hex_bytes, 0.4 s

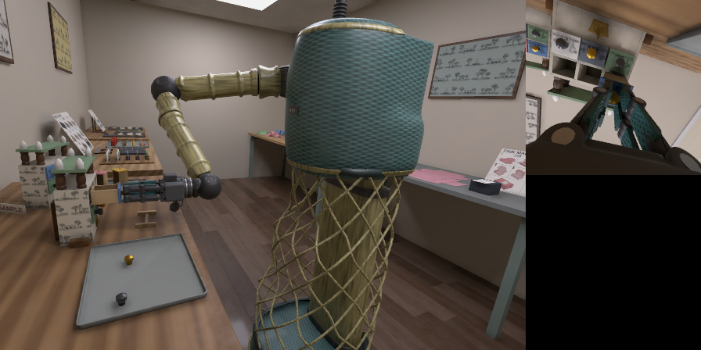R -369 267 754, -91 1 -42, 42 1 -91, 15. Base. Camera 394, 2 25 97, 100 -6 0

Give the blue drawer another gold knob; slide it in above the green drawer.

8017FC88F800800800FFA800800800
